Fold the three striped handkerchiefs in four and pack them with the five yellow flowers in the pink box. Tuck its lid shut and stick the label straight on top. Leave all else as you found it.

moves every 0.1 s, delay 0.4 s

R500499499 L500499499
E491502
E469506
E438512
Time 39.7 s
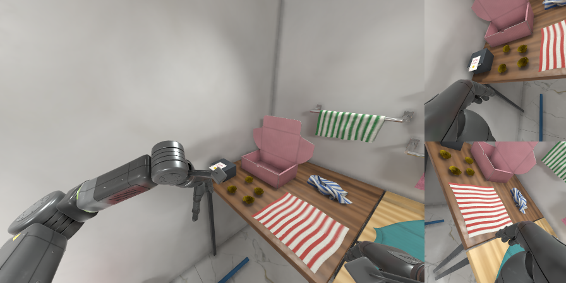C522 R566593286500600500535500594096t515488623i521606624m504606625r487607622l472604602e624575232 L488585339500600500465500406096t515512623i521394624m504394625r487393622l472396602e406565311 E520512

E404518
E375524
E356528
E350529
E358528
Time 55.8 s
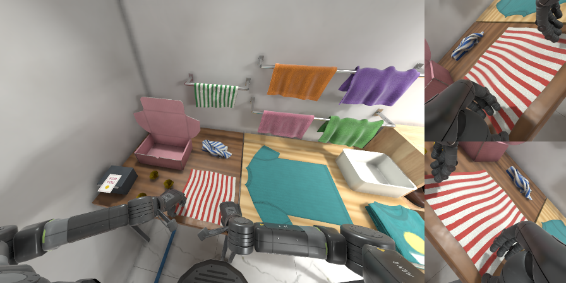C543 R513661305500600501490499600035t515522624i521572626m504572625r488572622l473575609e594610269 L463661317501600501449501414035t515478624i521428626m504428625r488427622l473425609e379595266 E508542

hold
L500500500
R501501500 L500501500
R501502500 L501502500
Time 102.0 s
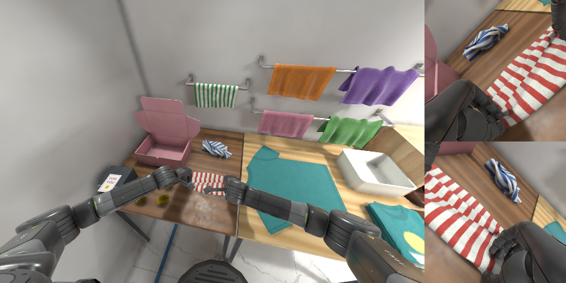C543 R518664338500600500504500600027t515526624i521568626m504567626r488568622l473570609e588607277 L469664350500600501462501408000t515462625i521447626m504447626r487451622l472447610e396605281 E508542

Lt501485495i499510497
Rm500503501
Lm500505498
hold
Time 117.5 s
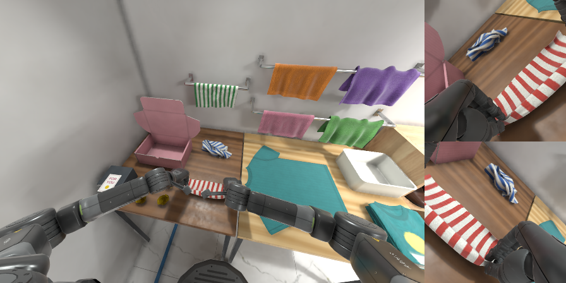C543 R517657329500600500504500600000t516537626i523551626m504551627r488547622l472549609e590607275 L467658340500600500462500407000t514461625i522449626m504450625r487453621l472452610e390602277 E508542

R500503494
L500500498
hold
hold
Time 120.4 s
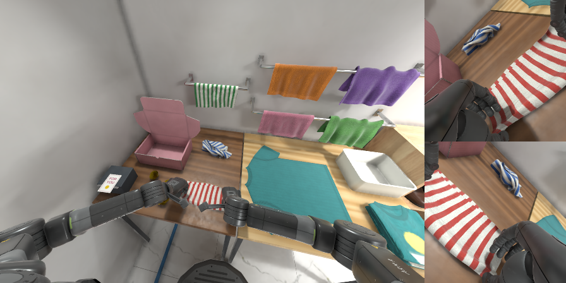C543 R515661321500600500504500600032t515523625i521570625m504570625r487571621l473572609e590610272 L465661332500600500462500407031t515477625i521430625m504430625r488430622l473428610e387602271 E508542

R503478501501499500500 L502479502500507500500
R506480503502498500500 L503483503500513500500
R508483503502498500500 L506487502500516500500
R512486503502498500500 L508490502500518500500
R515488503502498500500 L509491502500519500500
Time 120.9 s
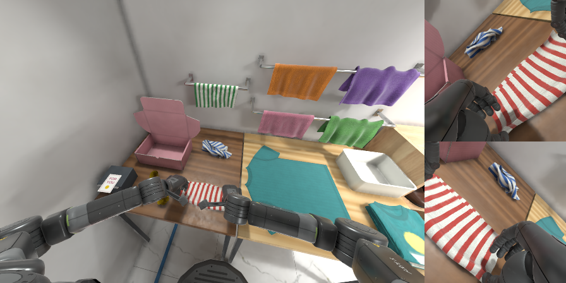C543 R515656321500600500504500600032t515523625i521570625m504570625r487571621l473572609e591609273 L465655332500600500461500408034t515477624i521428625m504429625r488428622l473426610e386600273 E508542

R517490504502497500500 L510493502500519500500
R518491504502497500500 L511494502500519500500
R520492504502498500500 L513495501500519500500
R520492504502498500500 L513495502500518500500
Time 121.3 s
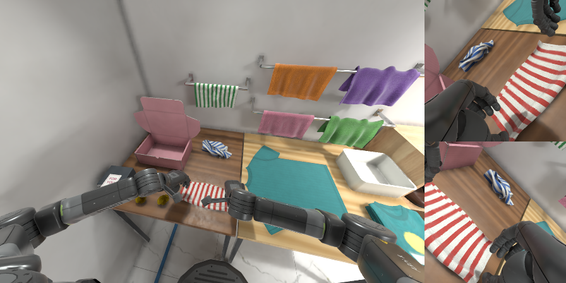C543 R518649323500600503502497600032t515523625i521570625m504570625r487571621l473572609e594606274 L467650333500600500443500417034t515478624i521429625m504429625r488428622l473426610e384595276 E508542

R519491505502498500500 L513497501500518500500e505493514
R519490505503497501500 L512498501500519499500
R518490506503497501500 L512499501500519500500
R518490505502498500500e517487494 L513500501499519500500
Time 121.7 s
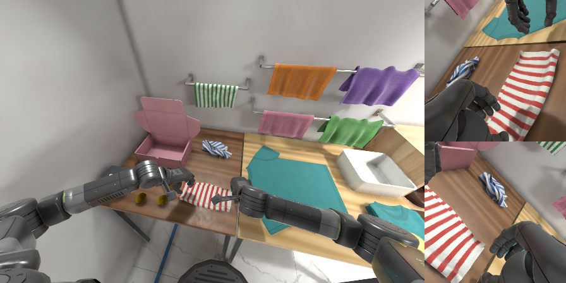C543 R525645324500600506498494600032t515523625i521570625m504570625r487571621l473572609e601602271 L471648334500600500424500435034t515478624i521429625m504429625r488428622l473426610e385592280 E508542

R517490506502498500500e515486495 L514501501500518500500
R518490506502498500500e516487493 L514502501500518500500
R518490507503498501500e516488491 L515503500500519500500
R519490506503498500500 L515504500500519500500
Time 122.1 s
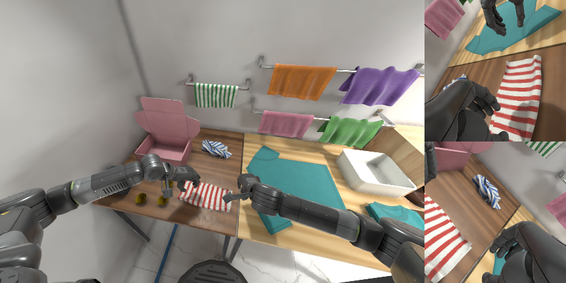C543 R532642327499600509494491599032t515523625i521570625m504570625r487571621l473572609e608598268 L476647335500600500410500457034t515478624i521429625m504429625r488428622l473426610e387590286 E508542

R519490507502497500500 L515505500500519500500
R519490507502497500500 L516507500500518500500
R519490508502498501500 L517507500500518500500
R517491507502498501500 L516507500500517500500
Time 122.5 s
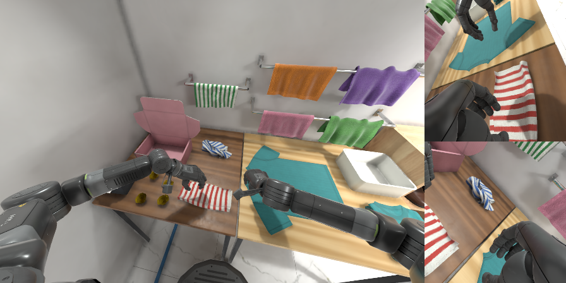C543 R539638329499599512492488599032t515523625i521570625m504570625r487571621l473572609e614593265 L481648335500600500402500481034t515478624i521429625m504429625r488428622l473426610e393591291 E508542

R514493506502499500500 L513506499500513500500
R510494504502499500500 L509505499500509500500
R506496502 L505502499500505500500
hold
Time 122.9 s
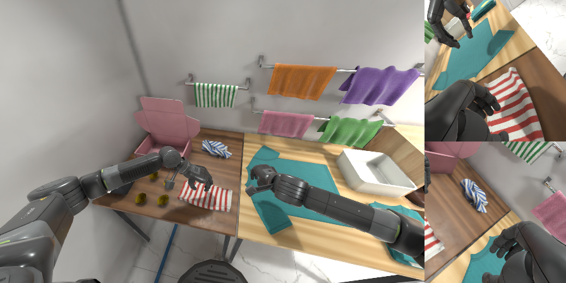C543 R546634332498599515488485598032t515523625i521570625m504570625r487571621l473572609e619588261 L487651335500600500400500506034t515478624i521429625m504429625r488428622l473426610e400594296 E508542

hold
hold
hold
R499499499
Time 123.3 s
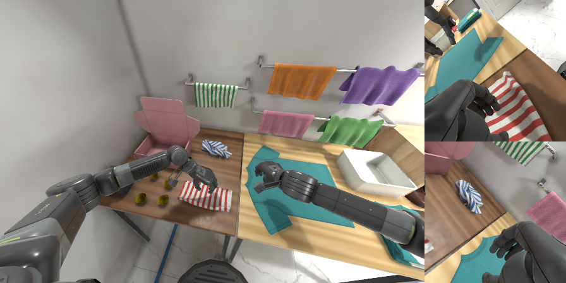C543 R550632334497598517487483598032t515523625i521570625m504570625r487571621l473572609e622586259 L492653335500600500402500521034t515478624i521429625m504428625r488428622l473426610e406595299 E508542

R498499498
hold
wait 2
L499502500t500503500i500497500m500497500r500498500l500497500
L499504500
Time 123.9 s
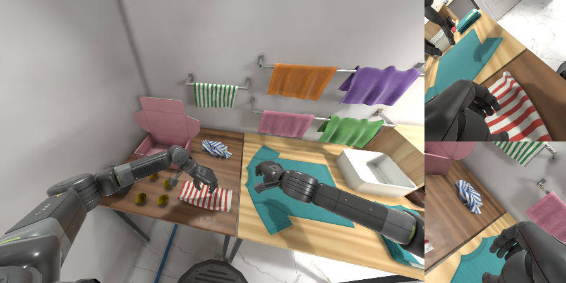C543 R550632334497598517487483598032t515523625i521570625m504570625r487571621l473572609e622586259 L492653335500600500402500521034t515478624i521429625m504429625r488428622l473426610e406595299 E508542

L499508499
L499510499501501500500
L499512499
L499512500
L499512500
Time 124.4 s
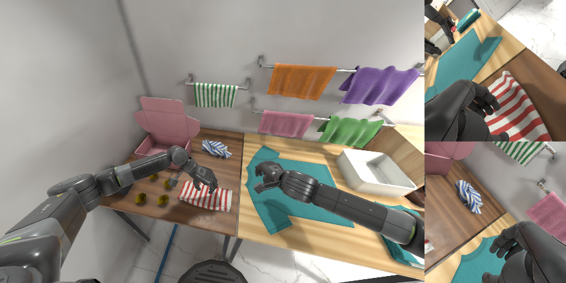C543 R550632334497598517487483598032t515523625i521570625m504570625r487571621l473572609e622586259 L491654335500600500402500521038t515479624i521426625m504426625r488426622l473424610e406596299 E508542

L498511500
L498508500
L499506499
hold
